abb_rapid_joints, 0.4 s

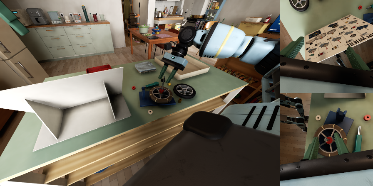R joints -16 104 52 97 131 -84 102, 456 -394 149, -4 54 -84, 100 7 0, 40. L joints 157 -1 -102 26 -56 100 -19, 637 63 390, 18 -22 -96, -77 -64 0, 110. Torso joints 345. Base. Camera 201 -49 430, 59 -43 -68, -59 -81 0
T_ROB_R: MoveAbsJ [-16.5,103.5,51.6,97.0,131.1,-84.2,102.3], vmax, fine, tool0;
T_ROB_R: g_MoveTo 40.1;
T_ROB_L: MoveAbsJ [156.5,-0.9,-102.4,25.7,-56.3,100.2,-18.9], vmax, fine, tool0;
T_ROB_L: g_MoveTo 110.0;
Set_torso [344.7];
Set_base [0.0,0.0,0.0];

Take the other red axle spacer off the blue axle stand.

T_ROB_R: MoveAbsJ [-21.5,103.1,47.7,98.3,129.4,-76.5,98.0], vmax, fine, tool0;
T_ROB_L: MoveAbsJ [156.5,-0.8,-102.4,25.8,-56.3,100.2,-18.9], vmax, fine, tool0;
